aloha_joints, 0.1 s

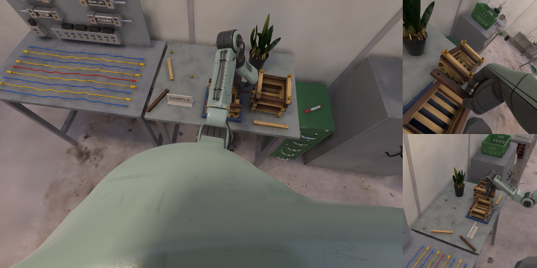R joints 21 35 83 -29 -112 73, 623 -296 199, 6 16 -98, -27 -95 -17, 13, tips 21 42 148, 29 75 149, 4 74 148, -14 48 80. Torso joints 779. Base. Camera 91 -12 878, 43 -8 -90, -19 -98 0
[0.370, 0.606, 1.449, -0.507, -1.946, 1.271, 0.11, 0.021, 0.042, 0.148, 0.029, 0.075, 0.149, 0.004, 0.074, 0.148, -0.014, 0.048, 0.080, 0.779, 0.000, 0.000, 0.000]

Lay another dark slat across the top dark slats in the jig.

[0.367, 0.598, 1.452, -0.520, -1.939, 1.271, 0.00, 0.023, 0.058, 0.143, 0.028, 0.067, 0.147, 0.005, 0.067, 0.145, -0.014, 0.048, 0.080, 0.779, 0.000, 0.000, 0.000]
